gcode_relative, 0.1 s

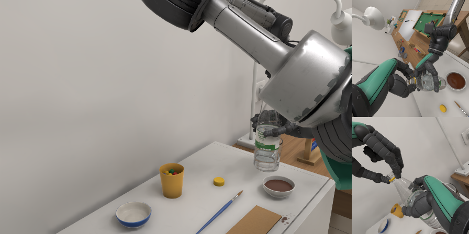R 512 191 172, -17 97 -18, 98 19 9, 53, tips 15 12 124, 21 82 126, 4 79 125, -12 79 122, -27 83 111. L 511 166 259, 21 20 -96, -63 78 2, 17, tips 14 -30 124, 23 -60 125, 5 -63 125, -10 -43 56, -22 -42 51. Camera -345 477 548, 93 -6 -36, -7 -100 -2

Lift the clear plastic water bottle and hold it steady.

T1 G91 G1 X-0.4 Y1.3 Z-0.2 A0.0 B0.0 C0.0 S46.3
T1 M100 (thumb) 0.0 -1.5 0.0
T1 M100 (index) 0.0 -1.7 0.0
T1 M100 (middle) 0.0 -1.5 0.0
T1 M100 (ring) 0.0 -1.5 0.0
T2 G91 G1 X0.0 Y0.0 Z0.0 A0.0 B0.0 C0.0 S2.2
